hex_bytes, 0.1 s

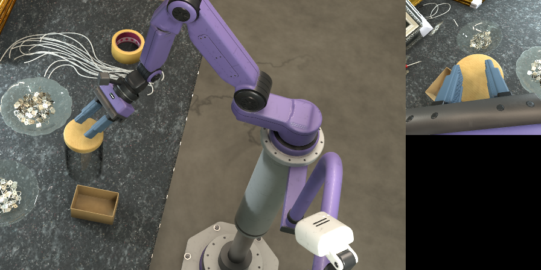R -97 1449 916, -68 58 -45, -56 0 83, 40. Camera 1659, 12 84 53, 99 -14 0

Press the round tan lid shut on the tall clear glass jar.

7E0803817800800800939
